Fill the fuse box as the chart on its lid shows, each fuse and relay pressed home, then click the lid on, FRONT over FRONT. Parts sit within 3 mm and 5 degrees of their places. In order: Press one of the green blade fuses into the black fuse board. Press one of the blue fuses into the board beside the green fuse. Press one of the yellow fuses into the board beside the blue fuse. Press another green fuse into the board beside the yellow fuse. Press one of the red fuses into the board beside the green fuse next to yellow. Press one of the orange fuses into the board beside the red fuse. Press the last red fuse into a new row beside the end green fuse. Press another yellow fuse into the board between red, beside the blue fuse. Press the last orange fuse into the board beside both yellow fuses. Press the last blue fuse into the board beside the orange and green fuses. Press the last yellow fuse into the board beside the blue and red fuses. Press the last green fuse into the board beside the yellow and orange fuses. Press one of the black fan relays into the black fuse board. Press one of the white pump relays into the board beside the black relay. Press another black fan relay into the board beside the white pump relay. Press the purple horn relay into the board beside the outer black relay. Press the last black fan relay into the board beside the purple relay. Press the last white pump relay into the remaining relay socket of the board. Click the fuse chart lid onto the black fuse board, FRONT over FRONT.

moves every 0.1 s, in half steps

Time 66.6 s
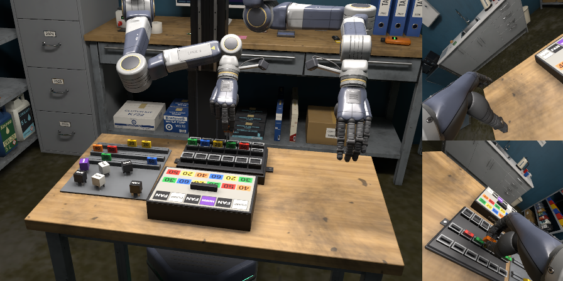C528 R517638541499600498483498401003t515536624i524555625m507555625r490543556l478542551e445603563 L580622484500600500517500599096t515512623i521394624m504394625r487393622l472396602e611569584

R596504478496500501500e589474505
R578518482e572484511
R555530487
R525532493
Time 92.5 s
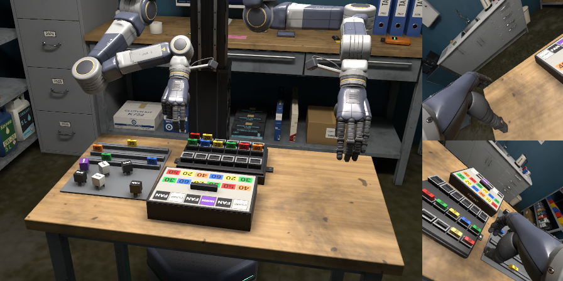C528 R475642552499600498488498401033t515522624i524571625m507571625r490541564l479539558e405611575 L579622484500600500517500599096t515512623i521394624m504394625r487393622l472396602e611569584

R393498498502502500500l500500502e391482575
R393500498e394476588
R393500498500502500500e402470597
R391500498e411460608
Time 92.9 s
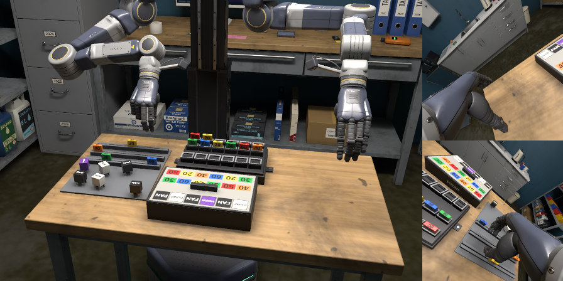C528 R454642551500600498487498401033t515522624i524571625m507571625r490540565l479539559e382606594 L580622484500600500517500599096t515512623i521394624m504394625r487393622l472396602e611569584

R391498498500502500500r500500501
R391500500502504500500
R391502500e455454617
R393506498e468452611
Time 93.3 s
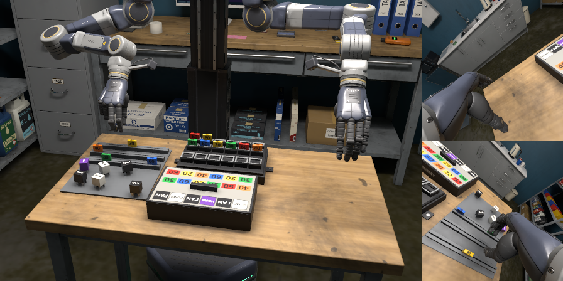C528 R431642551500600500486499401033t515522624i524571625m507571625r490540566l479539559e368596620 L579622484500600500517500599096t515512623i521394624m504394625r487393622l472396602e611569584

R399514499500502500500e482460599
R419524498
R441528499
R466526500
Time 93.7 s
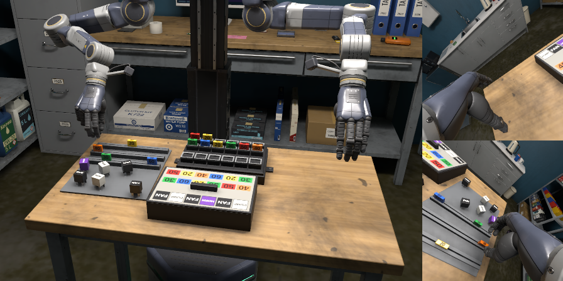C528 R412648550500600500485500401033t515522624i524571625m507571625r490540566l479539559e366591637 L579622484500600500517500599096t515512623i521394624m504394625r487393622l472396602e611569584

R484520500
R496516502500502500500
R498510502
R498506502
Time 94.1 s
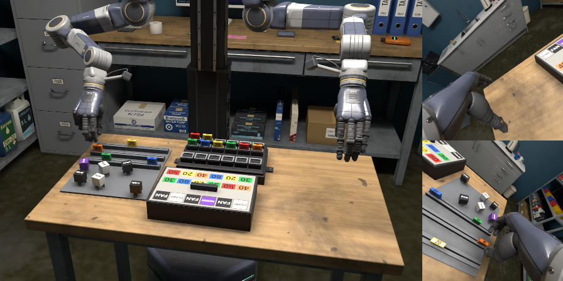C528 R411651550500600500484500401033t515522624i524571625m507571625r490540566l479539559e367592639 L579622484500600500517500599096t515512623i521394624m504394625r487393622l472396602e611569583

hold
hold
hold
R502508502t500505500i500496500m500496500
R502518502
